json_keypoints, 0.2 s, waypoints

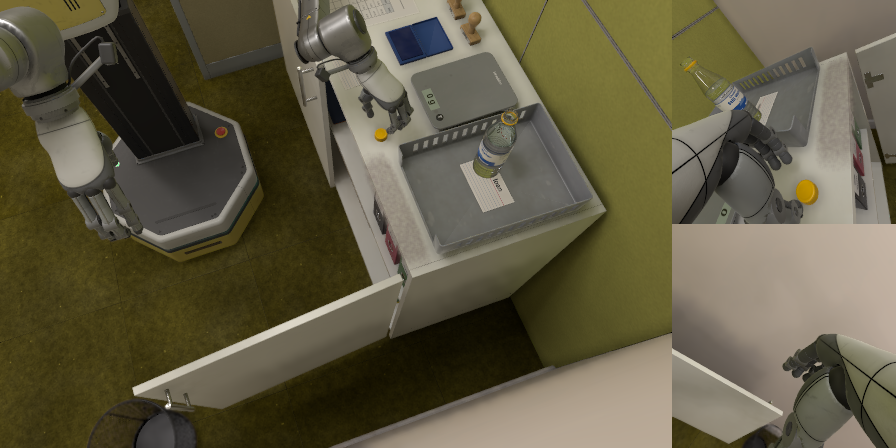R 616 109 1191, 0 0 -100, 100 0 0, 104, tips 9 -10 133, 25 112 135, 7 113 135, -11 113 131. L 438 598 867, 0 0 -100, -81 -59 1, 44, tips 14 -21 134, 25 -80 135, 6 -83 135, -11 -82 131. Camera 1036 329 1867, -36 8 -93, 32 95 -4
{"right": {"points": [616.3, 109.6, 1311.0, 554.3, 109.4, 1191.1, 678.0, 109.4, 1190.9], "thumb": [8.8, -9.9, 133.1], "index": [24.9, 112.2, 134.9], "middle": [6.5, 112.7, 135.4], "ring": [-11.4, 113.1, 131.4]}, "left": {"points": [438.4, 598.4, 987.3, 411.8, 579.2, 867.5, 463.8, 616.9, 867.1], "thumb": [13.7, -20.9, 133.9], "index": [24.7, -80.1, 135.3], "middle": [6.3, -82.5, 135.1], "ring": [-11.2, -82.2, 131.4]}}

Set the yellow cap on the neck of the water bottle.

{"right": {"points": [616.3, 109.6, 1311.0, 554.3, 109.5, 1191.0, 678.0, 109.5, 1190.9]}, "left": {"points": [440.1, 597.2, 959.5, 413.8, 578.2, 839.6, 465.6, 615.7, 839.4], "thumb": [13.4, -20.1, 133.9], "index": [24.7, -79.7, 135.2], "middle": [6.3, -81.1, 135.1], "ring": [-11.3, -81.6, 131.3]}}
